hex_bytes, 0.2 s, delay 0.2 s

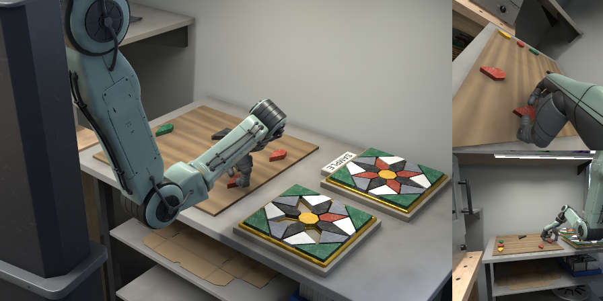R 31 804 1343, 0 100 0, -40 0 92, 14, tips 22 32 129, 23 79 131, 8 51 86, -13 48 76. Base. Camera 821, 0 47 88, 100 -1 0

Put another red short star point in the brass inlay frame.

7FF801753800800800FFF8008008008008008008008057DF80080D7DF800800800
